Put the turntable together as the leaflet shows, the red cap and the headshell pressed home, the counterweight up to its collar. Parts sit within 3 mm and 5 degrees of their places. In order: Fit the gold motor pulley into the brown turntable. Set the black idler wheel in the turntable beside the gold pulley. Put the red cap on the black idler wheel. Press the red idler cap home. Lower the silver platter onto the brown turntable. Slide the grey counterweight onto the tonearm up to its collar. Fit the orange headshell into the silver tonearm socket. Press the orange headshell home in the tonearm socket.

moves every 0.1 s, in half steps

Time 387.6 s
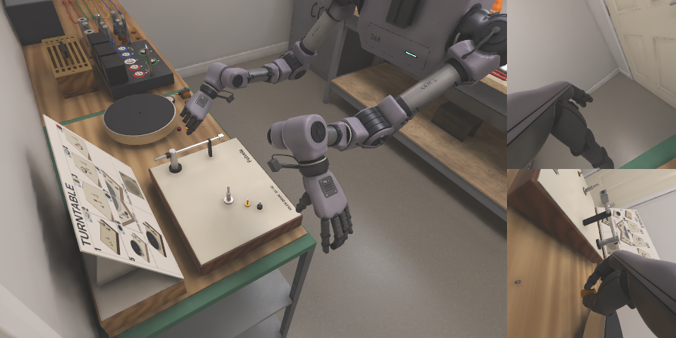C546 R450690480444582491492483402001t514535624i521557626m505544563r488541557l472539552e545663550 L541659358499600499450500586096t515512623i526395624m505394625r484394622l460398603e586643429

R525416462499468498500
R530416452499464498500
R534424446499462498500
R541440435499462498500
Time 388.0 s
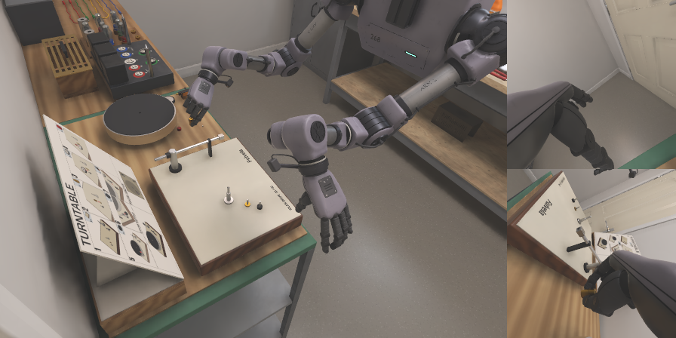C546 R456673470448582478516484403001t514534624i521557626m505545562r488543556l472540551e538660548 L541659358499600499450500586096t515512623i526395624m505394625r484394622l460398603e586643429

R545450428499462498500
R549460422499462498500
R552470419499462498500
R552482417499462496500
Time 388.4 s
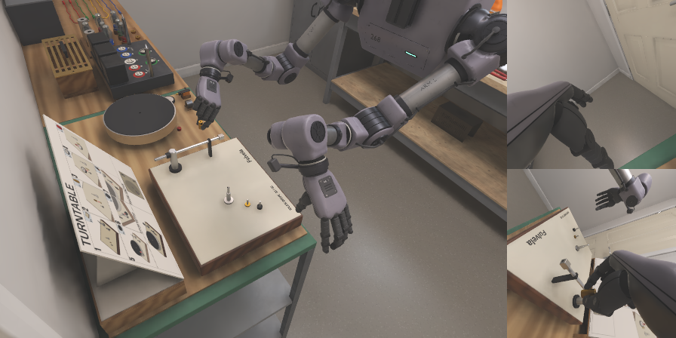C546 R467664453457583464542483411001t514534624i521557626m505545562r488543556l472540551e535660533 L541659358499600499450500586096t515512623i526395624m505394625r484394622l460398603e586643429

R553488414499462496500
R556494409499462498500
R557498408500464500500
R554502412499466498500
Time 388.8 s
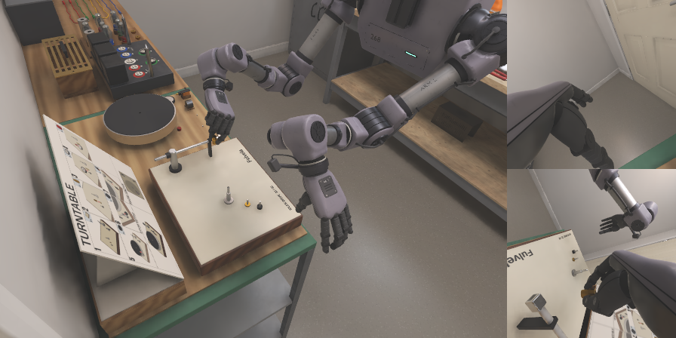C546 R478663436468583454563482424001t514534624i521557626m505545562r488543556l472540551e537659511 L541659358499600499450500586096t515512623i526395624m505394625r484394622l460398603e586643429

R555504414499464498500
R554508412499464498500
R554512412500466500500
R554520412500464500500
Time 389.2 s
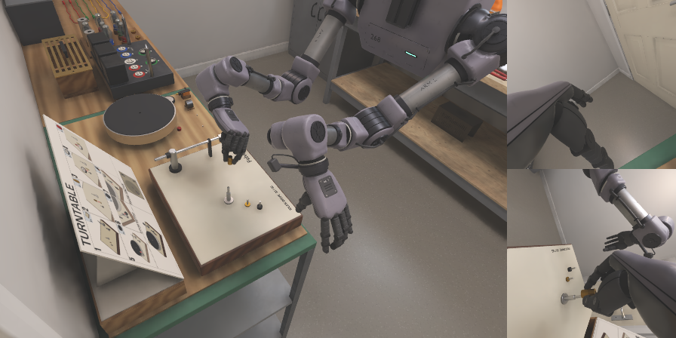C546 R492664414483583447582482446001t514534624i521557626m505545562r488543556l472540551e541653493 L541659358499600499450500586096t515512623i526395624m505394625r484394622l460398603e586643429

R550530417499466498500t504512496
R542540431499470498500
R532548451500478500500
R520546472500486500500
